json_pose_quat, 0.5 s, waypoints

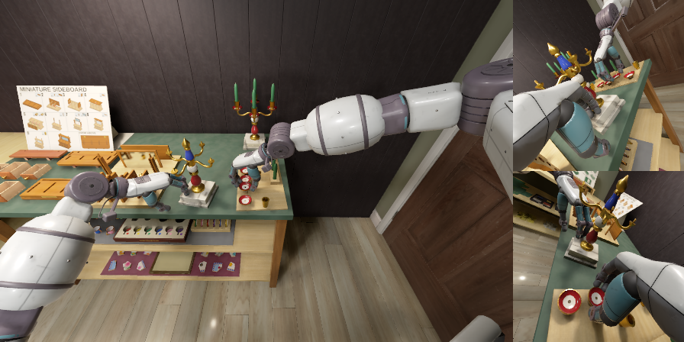R 730 -217 51, 3 3 -100, 79 62 4, 42, tips 21 26 153, 34 88 154, 9 89 154. L 770 40 43, 13 -34 -93, -30 88 -36, 61, tips 22 -17 153, 30 -99 155, 6 -99 154. Base. Head -24 40. Camera 217 -35 564, 70 -32 -64, -41 -91 0
{"right": {"position": [0.730, -0.217, 0.051], "rotation": [0.006, 0.438, 0.899, 0.019], "gripper": 0.042, "thumb": [0.021, 0.026, 0.153], "index": [0.034, 0.088, 0.154], "middle": [0.009, 0.089, 0.154]}, "left": {"position": [0.770, 0.040, 0.043], "rotation": [0.037, -0.160, 0.970, -0.180], "gripper": 0.061, "thumb": [0.022, -0.017, 0.153], "index": [0.030, -0.099, 0.155], "middle": [0.006, -0.099, 0.154]}, "base": [0.000, 0.000, 0.000], "head": [-0.422, 0.690]}

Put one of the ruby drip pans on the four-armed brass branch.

{"right": {"position": [0.757, -0.173, 0.154], "rotation": [0.007, 0.427, 0.904, 0.016], "gripper": 0.028, "thumb": [0.022, 0.035, 0.151], "index": [0.034, 0.084, 0.154], "middle": [0.009, 0.084, 0.153]}, "left": {"position": [0.769, 0.041, 0.026], "rotation": [0.025, -0.160, 0.974, -0.161], "gripper": 0.046, "middle": [0.007, -0.091, 0.155]}}
